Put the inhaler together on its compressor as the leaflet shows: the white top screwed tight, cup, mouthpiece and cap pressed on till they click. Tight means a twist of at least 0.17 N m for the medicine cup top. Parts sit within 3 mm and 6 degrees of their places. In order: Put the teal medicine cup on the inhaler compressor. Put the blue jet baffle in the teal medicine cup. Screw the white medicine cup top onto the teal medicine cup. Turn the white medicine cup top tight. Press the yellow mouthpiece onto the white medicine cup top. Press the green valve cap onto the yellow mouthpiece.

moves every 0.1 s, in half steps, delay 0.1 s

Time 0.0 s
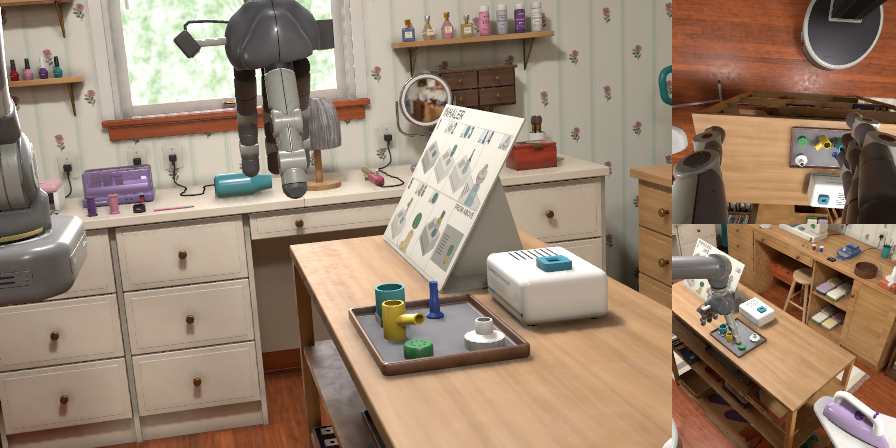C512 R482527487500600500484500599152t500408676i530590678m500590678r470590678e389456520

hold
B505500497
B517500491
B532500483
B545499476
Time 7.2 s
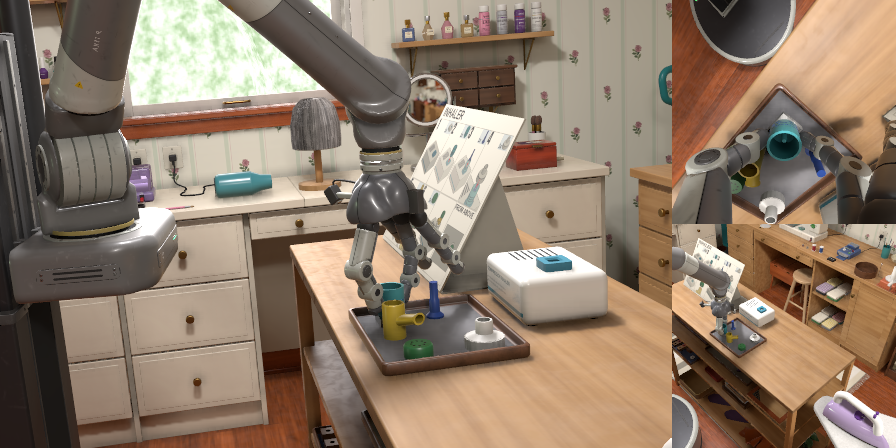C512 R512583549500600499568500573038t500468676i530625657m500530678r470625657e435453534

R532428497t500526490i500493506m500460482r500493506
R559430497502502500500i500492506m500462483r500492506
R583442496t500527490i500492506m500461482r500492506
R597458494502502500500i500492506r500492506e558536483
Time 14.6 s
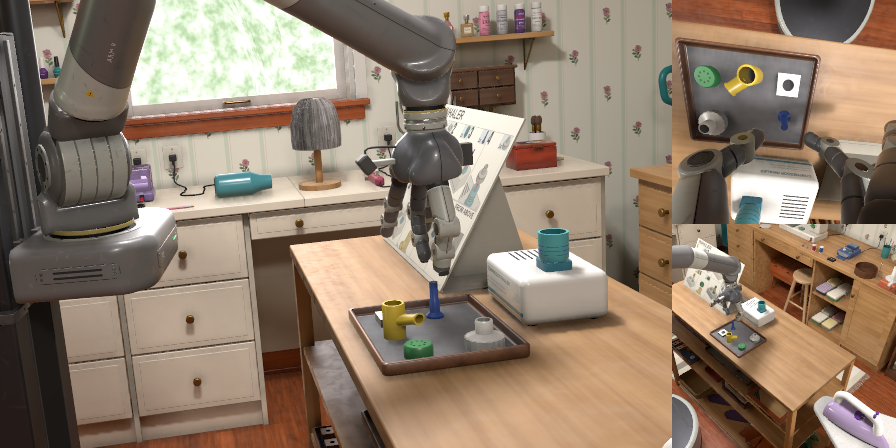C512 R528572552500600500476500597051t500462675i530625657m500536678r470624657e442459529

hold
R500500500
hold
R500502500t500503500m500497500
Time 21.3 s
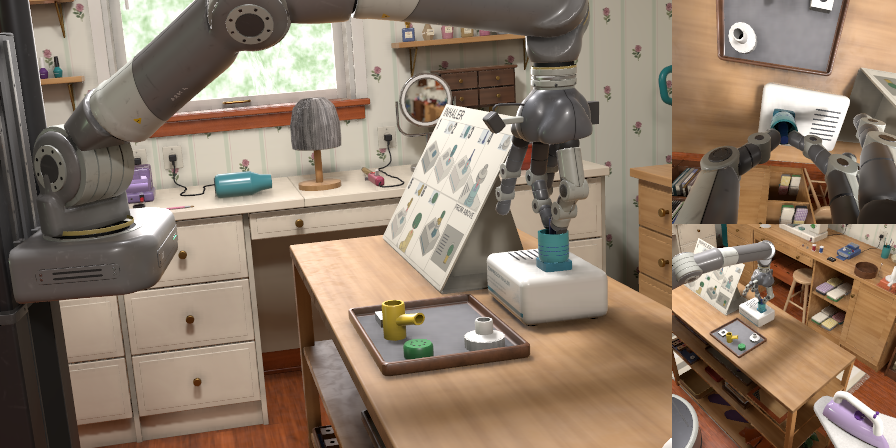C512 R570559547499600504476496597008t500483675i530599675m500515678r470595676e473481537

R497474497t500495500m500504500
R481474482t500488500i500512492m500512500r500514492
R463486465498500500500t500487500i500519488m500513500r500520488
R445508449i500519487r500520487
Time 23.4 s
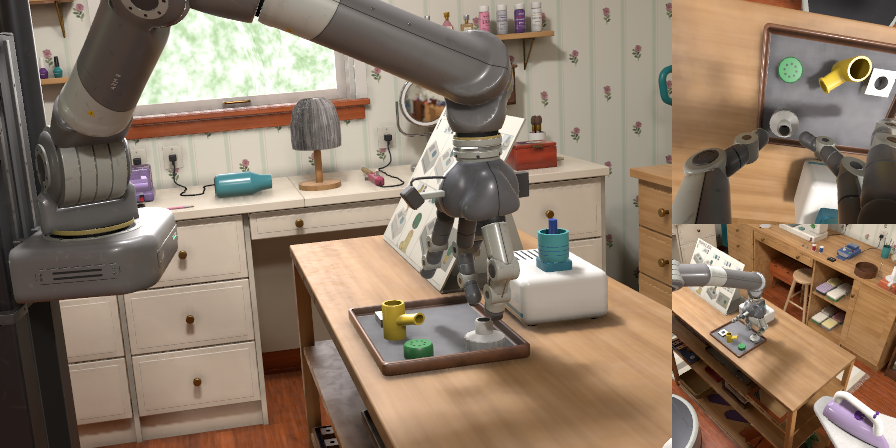C512 R539578518500600500475500597040t500467676i530620662m500531678r470624657e448472517

R500526500500500498500i500503497
R500520500i500506495
R498512500
Ri500507493
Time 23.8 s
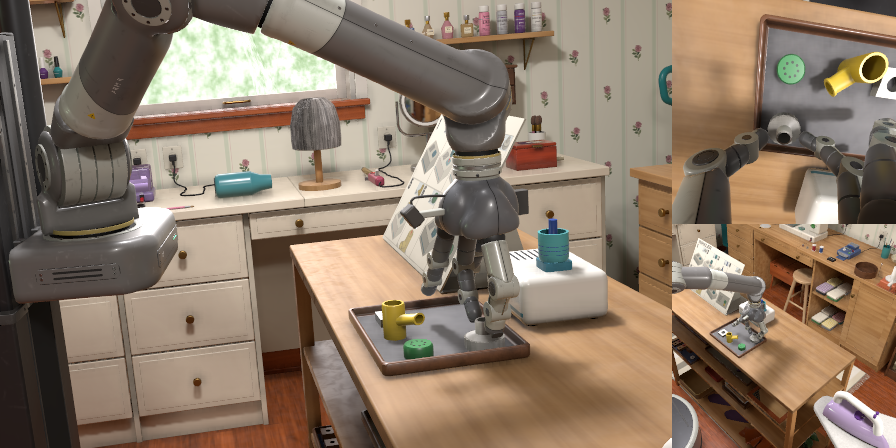C512 R539583518500600500476500597040t500467676i530618662m500531678r470624657e449474516

Ri500503497
R500500500i500502498
Ri500504496
Rt500504500i500503497m500496500
Rt500511500m500488500
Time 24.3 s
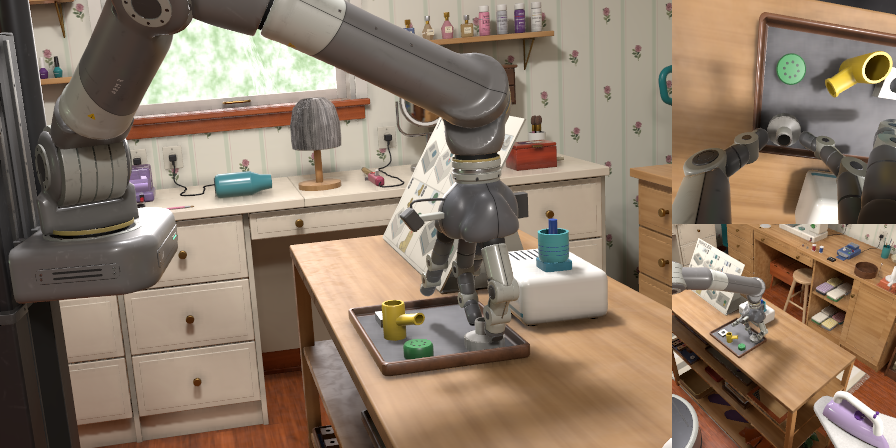C512 R539584518501600500475500597040t500467676i530622659m500531678r470624657e449474516

Rt500511500m500488500
Rt500511500m500488500
Rt500502500m500496499
Rt500509496i500501499m500484493r500496503
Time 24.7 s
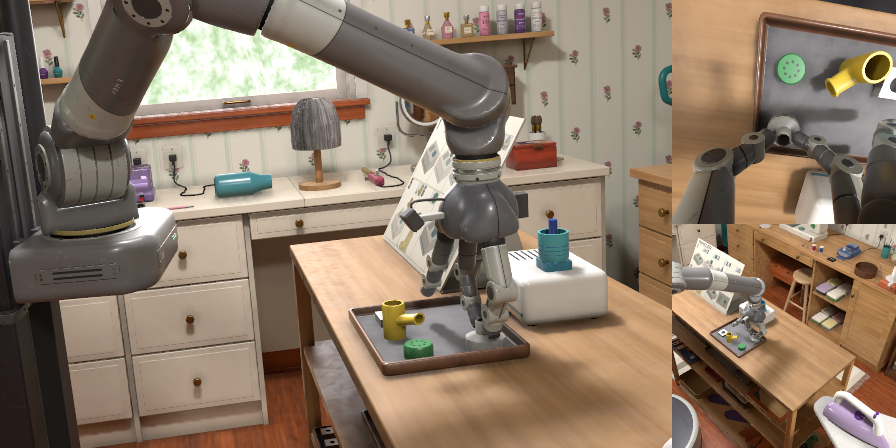C512 R539584518501600500475500597020t500477676i530621661m500520678r470624657e449474516

Rt500519491i500498501m500470484r500494505
Rt500526488i500495504m500462479r500492506
R500498500i500494505r500492506
R500484500500498500500i500495504r500492506
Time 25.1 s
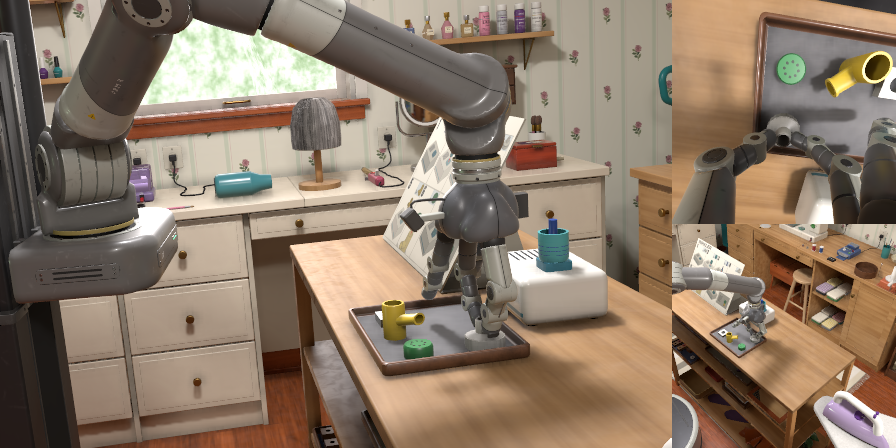C512 R539584518501600500475500597016t500479675i530615665m500518677r470619661e449474516

R503466503500494500500i500496503r500492505
R513444513500486500500r500492505e498488509
R526426525502476502500i500498501r500492505
R539418536502470502500r500493504
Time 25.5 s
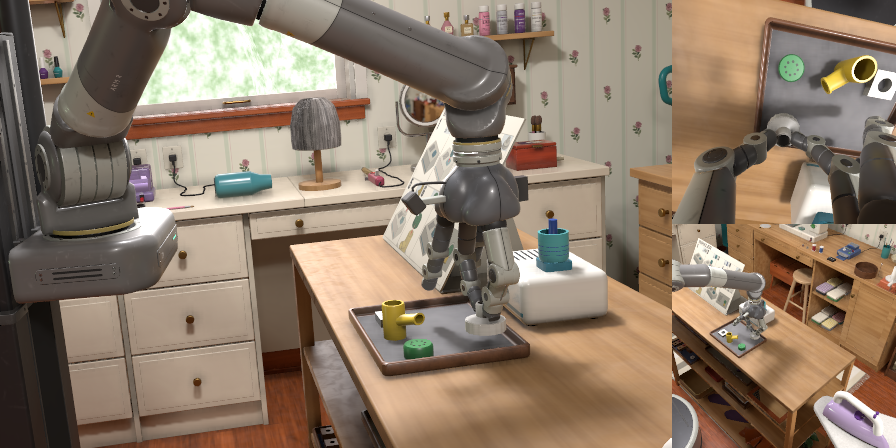C512 R541577519501600500470500595015t500479675i530610669m500518677r470609668e448472517

R550418548502468502500i500499500r500493504
R557424555500466502500i500496502r500493504
R560430558500466502500i500494503r500494503
R563436562502468502500i500493504r500494503
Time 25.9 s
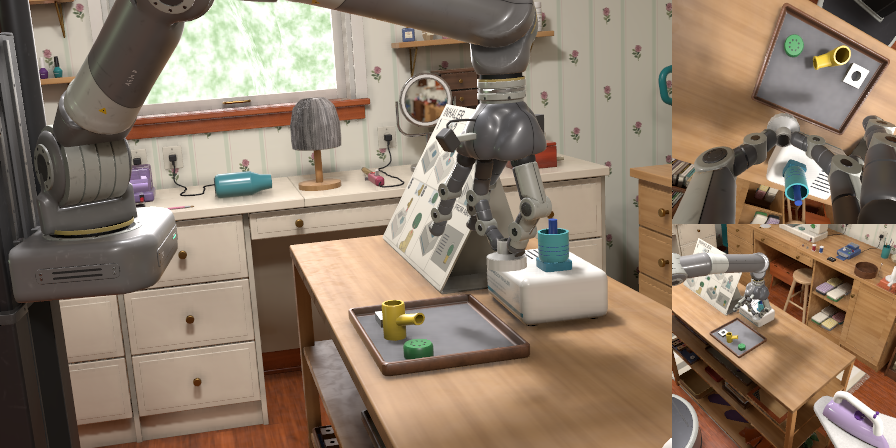C512 R551559529499600501448499585015t500479675i530607670m500518677r470601673e454470524

R566444563502468500500i500494503
R562464558500472500500i500495503
R552482550500476500500
R534504533500482500500i500497501r500499501
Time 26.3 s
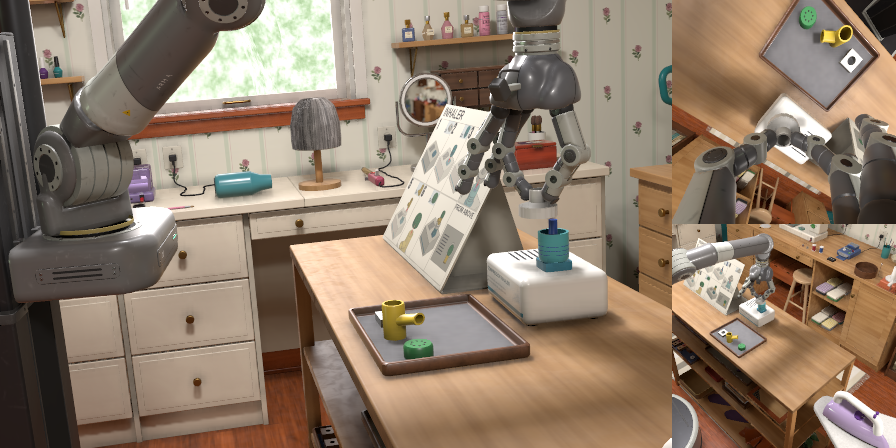C512 R564547542498600502429497570015t500479675i530600674m500518677r470595676e467475535

R516516515500490500500
R505514503500496500500
R502504500i500498501
hold
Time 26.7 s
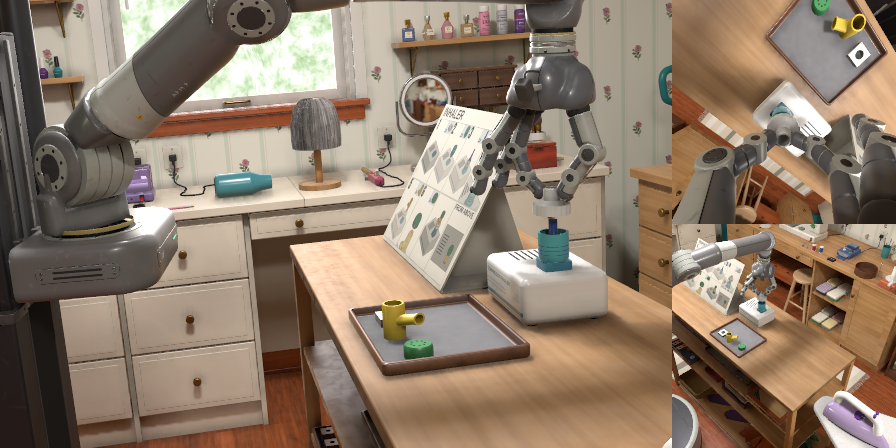C512 R569549547497600502423496563015t500479675i530596676m500518677r470595676e473479539

hold
R500502500500500498500
R500504502
R500506502500500498500
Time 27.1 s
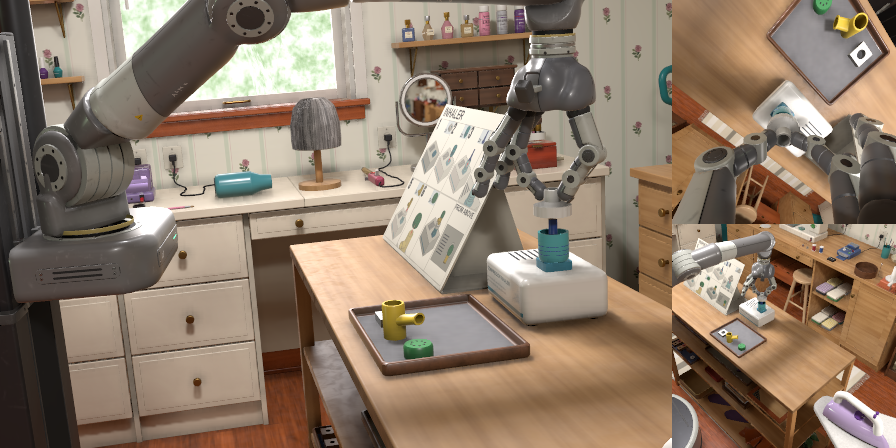C512 R569549547498600502423497563015t500479675i530595677m500518677r470595676e472478539

R500508500e498506492
R500510500e500508492
R500510498
R500510500
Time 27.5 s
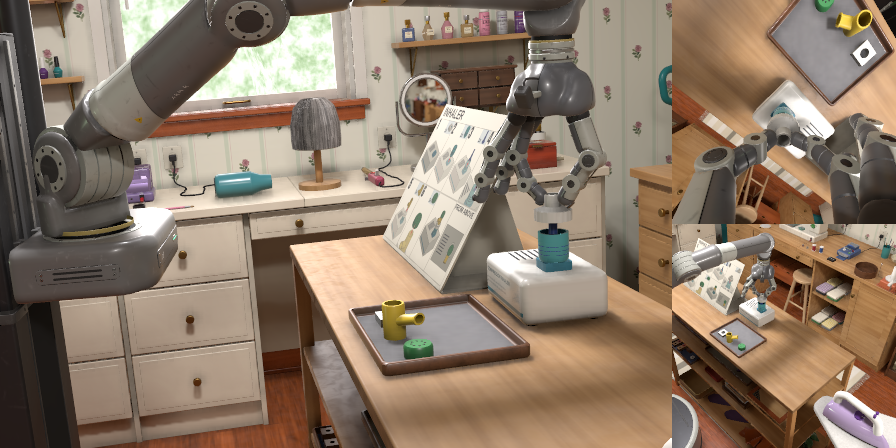C512 R570551547499600502423498563015t500479675i530595677m500518677r470595676e472479537

R498510500
R500512500
R500510500
R500510500
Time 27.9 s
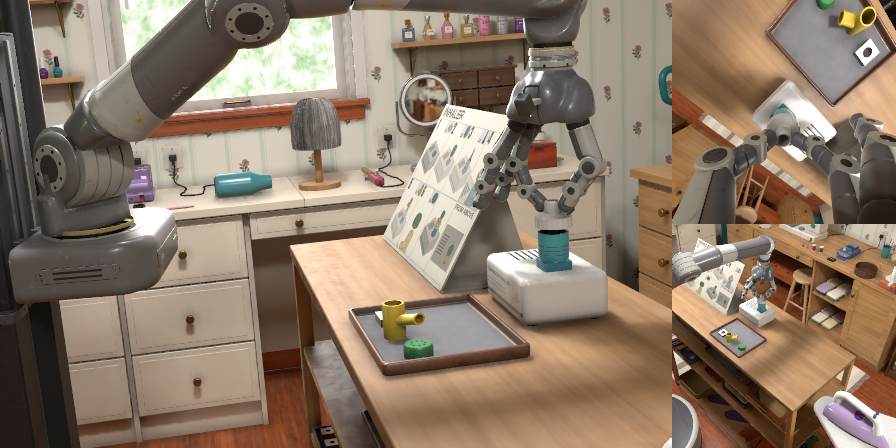C512 R570554547499600502423498563015t500479675i530595677m500518677r470595676e472480537

R500510500
R500510500
R500510500
R500510500
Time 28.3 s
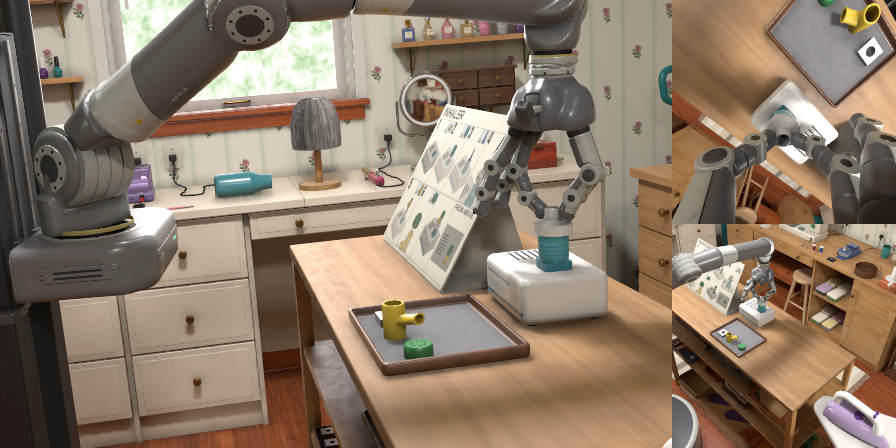C512 R569556547499600502423498563015t500479675i530595677m500518677r470595676e472481536

R500510500
R500510500
R500500500
hold
hold
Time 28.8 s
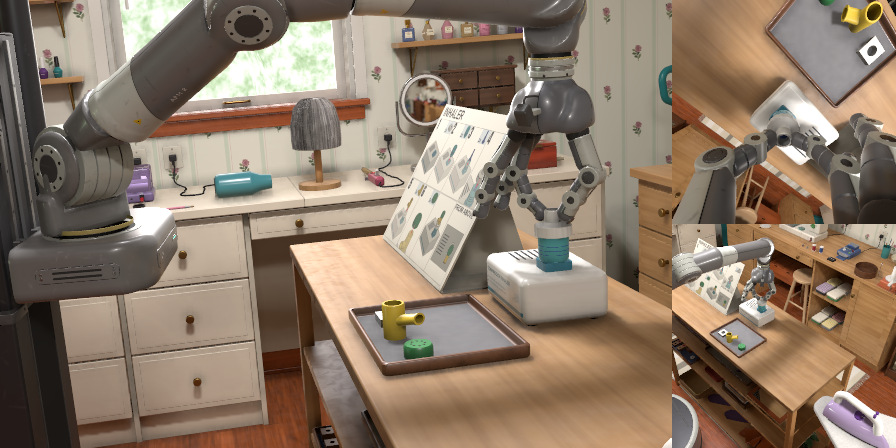C512 R569556547499600502423498563015t500479674i530595677m500518677r470595676e472481536

hold
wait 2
R500502500500522500500
R500502500500550500500
R500504500500572500500e497478525
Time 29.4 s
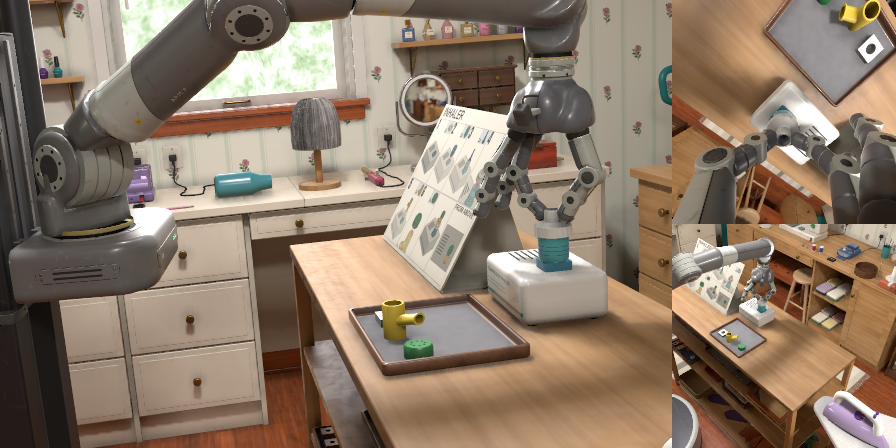C512 R569556547499600502427498568015t500479674i530595677m500518677r470595676e472480536

R500504502500588500500e497466542
R500504502500596500500e499470539
R500504500500596500500
R500504502500596500500
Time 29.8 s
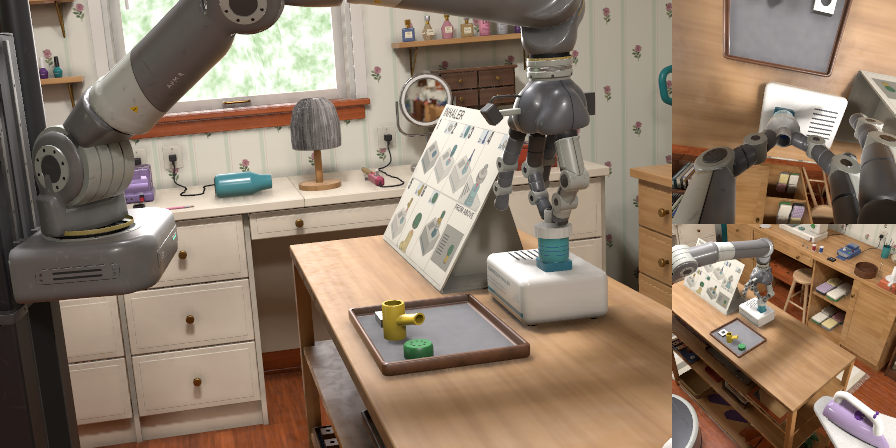C512 R570556547501600502491498600015t500479674i530595677m500518677r470595676e471474544

R500504502500596502500
R500504502500596502500
R500504502500596500500
R500504502500596500500e499492513
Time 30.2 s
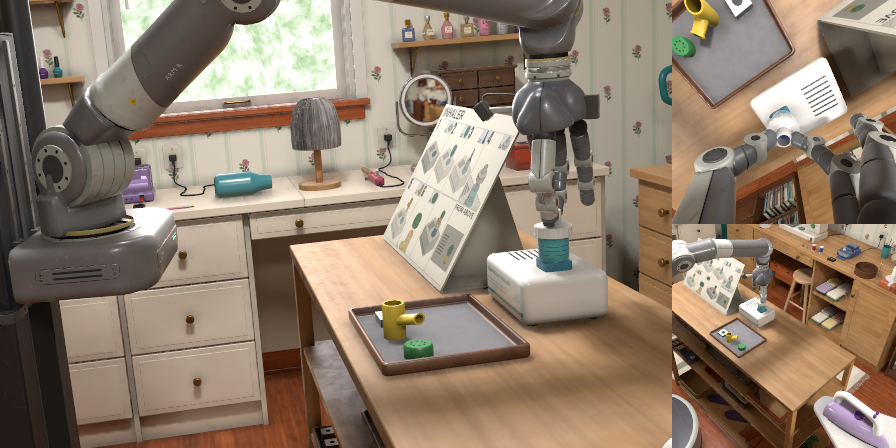C512 R570556547501600502552498585015t500479674i530595677m500518677r470595676e471472547

R502504502500596500500
R502504502500596500500
R502504502500598500500
R502504502500600500500
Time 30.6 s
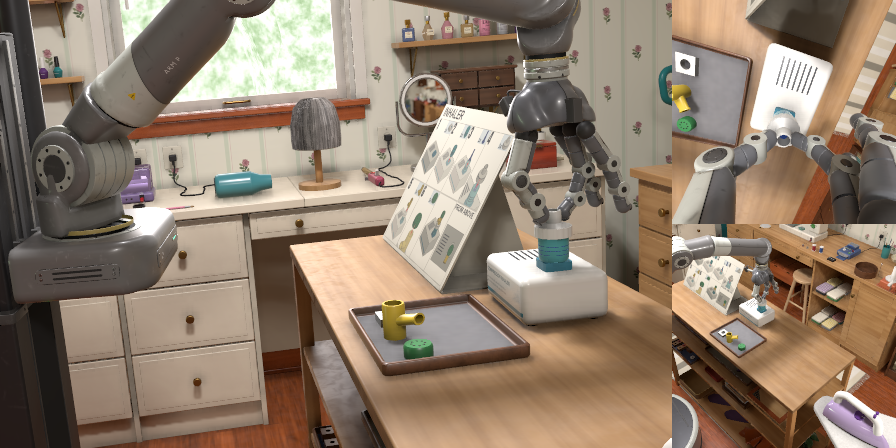C512 R570557547502600500596498528015t500479674i530595677m500518677r470595676e471470551

R502504502500600500500
R502504502500600500500e505500515
R502504500500600500500
R502504500500600500500
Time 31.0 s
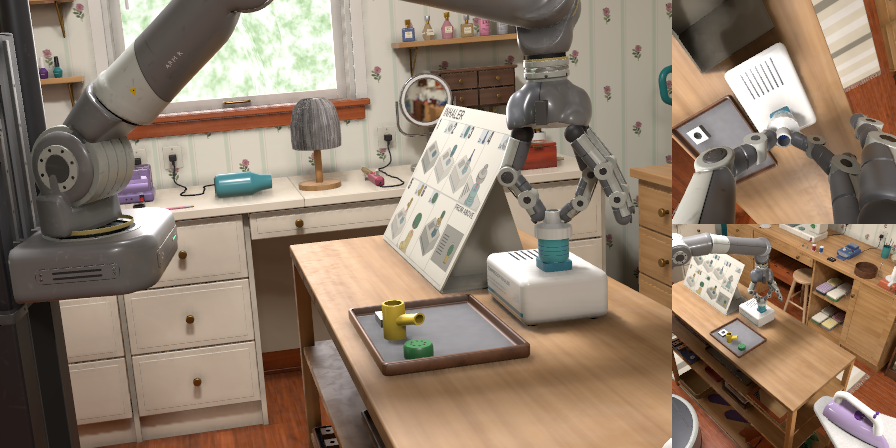C512 R570557547502600498588498453015t500479674i530595677m500518677r470595676e472469555

R502504500500602500500
R502504500500602500500
R502504500500600500500
R502504500500600500500
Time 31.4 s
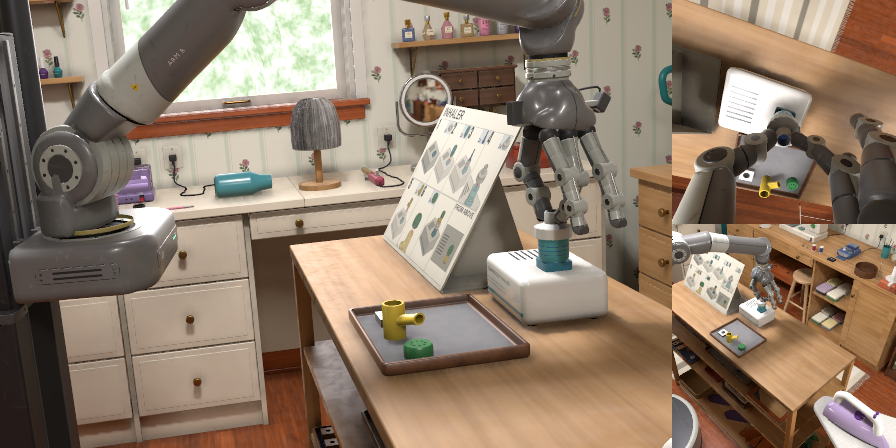C512 R570557547500600498530498405015t500479674i530595677m500518677r470595676e473469560

R502504500500600502500e509508514
R502504500500600502500
R502504498498600500500
R502504500498600500500
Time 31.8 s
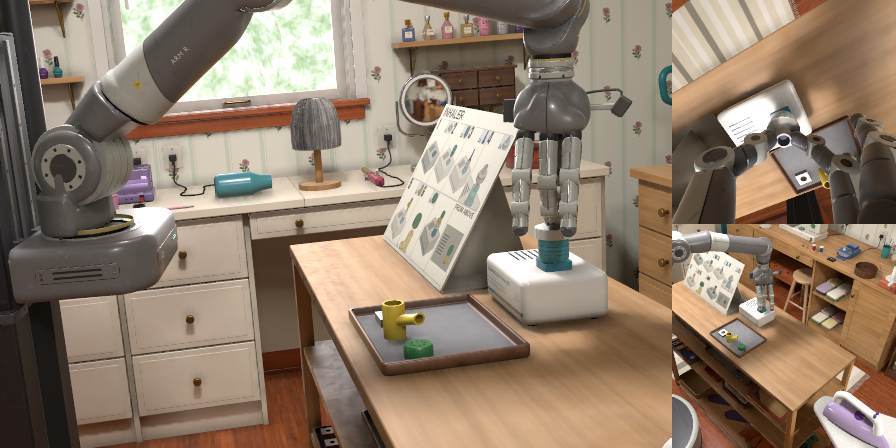C512 R570557547498600499455498411015t500479674i530595677m500518677r470595676e475471564

R502504498500602500500
R500504498500600500500
R500504500500600500500e503502512
R500502498500578500500
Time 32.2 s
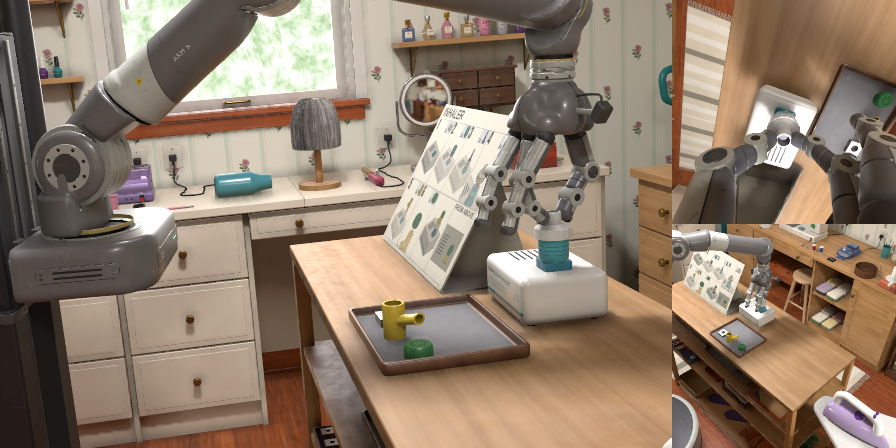C512 R569557547498600500406498467015t500479674i530595677m500518677r470595676e476471568

R500502498500538500500
hold
hold
Rt500518493m500471487
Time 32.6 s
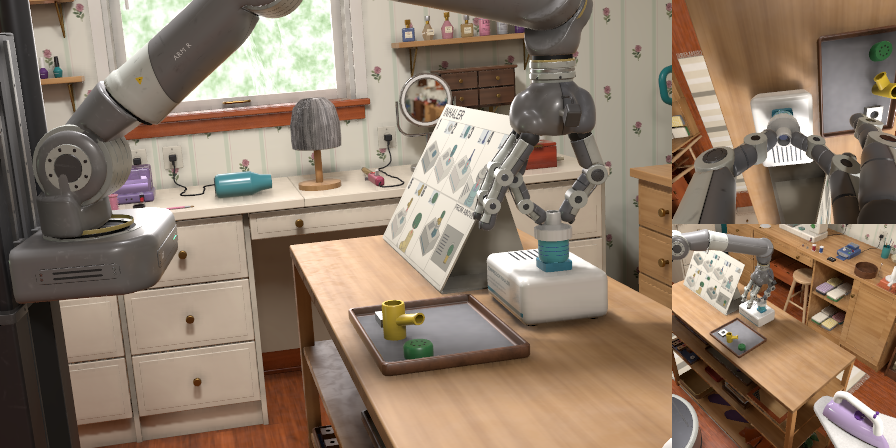C512 R569557547498600501400498502015t500479674i530595677m500518677r470595676e476471569

R502500500t500506498m500490497
Rt500499500m500501500
R500500498t500498500m500502500
R500500500498500502500t500497500m500502500
R502498500497492503500t500496500m500503500
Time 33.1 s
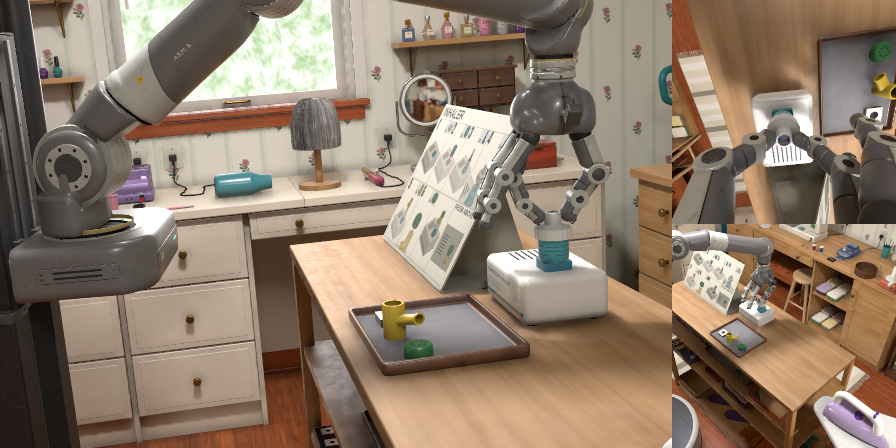C512 R569557547497600501400497502021t500477675i530595677m500521678r470595676e477472569

R502500500498456502500t500486500i500515492m500514500r500515492
R500500500500418502500t500479501i500520488m500525500r500519489
R500500500500402500500t500483501i500521487m500519500r500523485
R500502502500404498500i500516489m500510500r500516489
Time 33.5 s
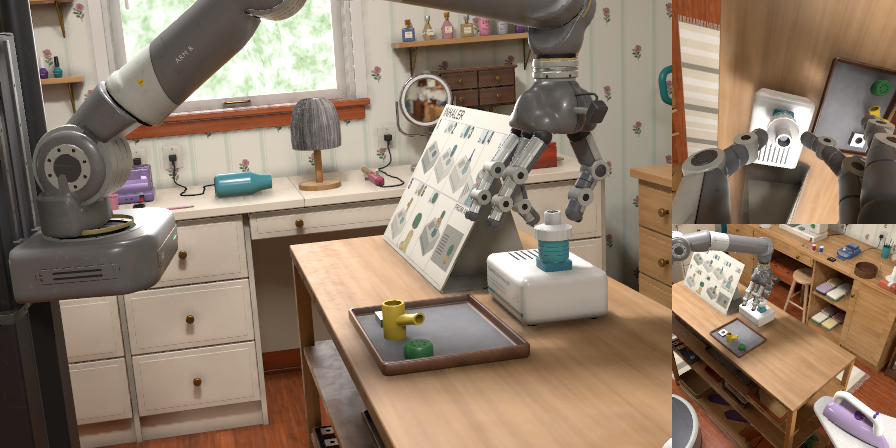C512 R570557547497600498412496452057t500460676i530612667m500541678r470612667e477472568

R498518500500442500500t500495500i500511491r500511492
R500534500500480500500i500507494r500506495
R500528500r500503497
Ri500505496
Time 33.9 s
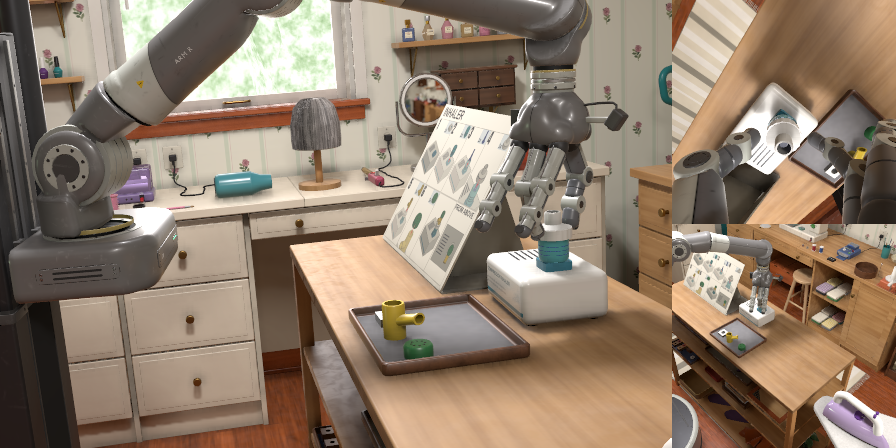C512 R570562547497600497428496430063t500456676i530620661m500543678r470623659e476472567

hold
hold
Rt500504500i500501499m500496500
Rt500512500m500488500
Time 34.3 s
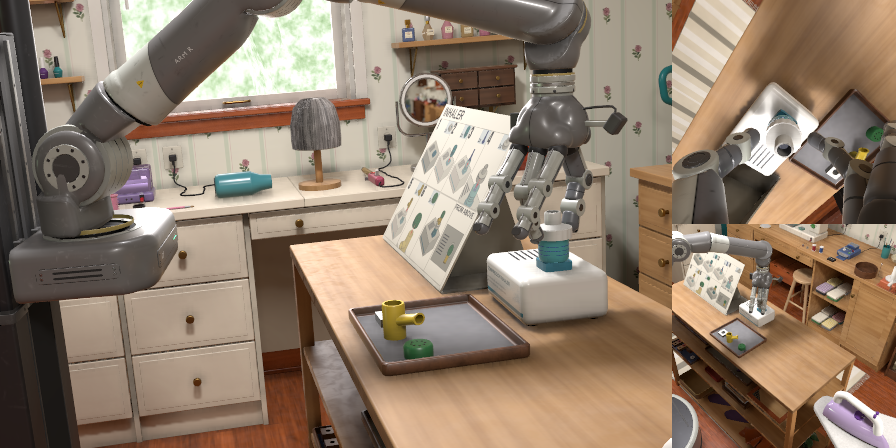C512 R570562547498600497428496431063t500456676i530625657m500543678r470624657e476472567

hold
Rt500511500m500489500
Rt500506499i500498502m500492498r500498502
Rt500515495i500495504m500476492r500494505
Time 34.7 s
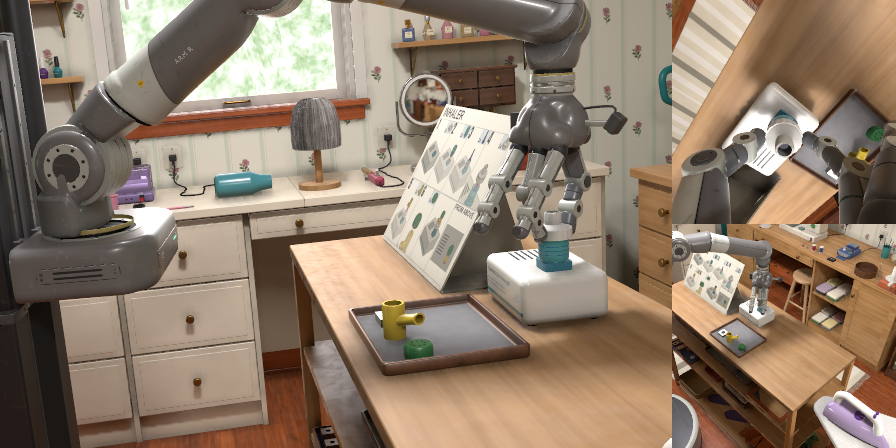C512 R570562547498600497428496431046t500464676i530624657m500534678r470624657e476472567

Rt500525491i500493506m500462484r500493506
Rt500527490i500493506m500460483r500492506
Rt500528490i500492506m500459483r500492506
Ri500492506r500492506
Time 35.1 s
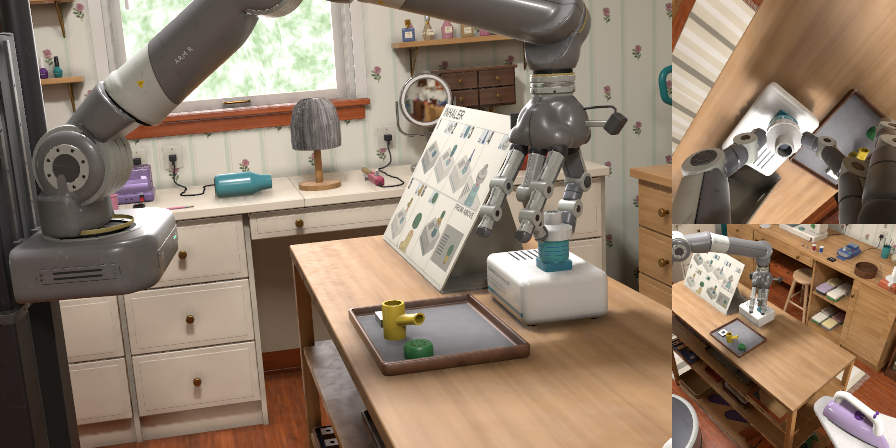C512 R570562547498600497428496431043t500466675i530616664m500532677r470615664e476472567

Ri500492506r500492505
Ri500492505r500492505
Rr500492505
R500498500500504500500i500497502r500492505
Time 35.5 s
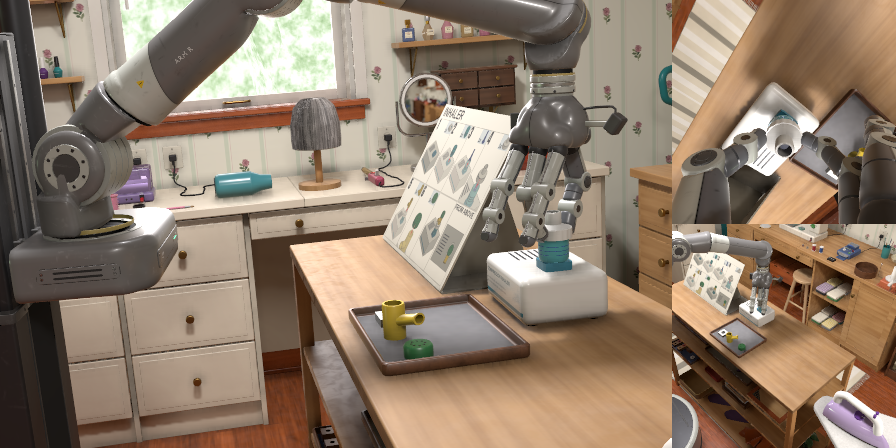C512 R570562547498600497428496431043t500466675i530607671m500532677r470607670e476472567

R500500500500526500500i500496502r500492505
R500500498500550500500e504506501
R500500498500556500500
R500500500500550500500i500497502
